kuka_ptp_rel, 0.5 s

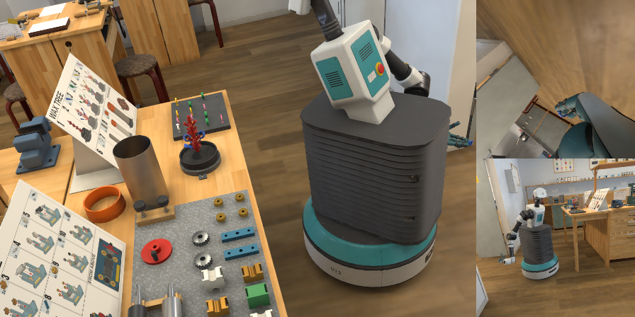R joints -16 26 54 20 -97 -15, -220 -458 389, -89 0 46, -46 1 -89, 95, tips 16 -8 124, 21 101 126, 4 102 125, -13 102 122, -28 101 104. Torso joints 60. Base. Camera -613 1302 1657, 57 -56 -60, -77 -61 -16

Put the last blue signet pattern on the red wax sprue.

PTP_REL {A1 -0.39, A2 -0.81, A3 -4.45, A4 -2.01, A5 -0.05, A6 -1.05}
GRIP(95.2)
SET_torso({t1 49.0})
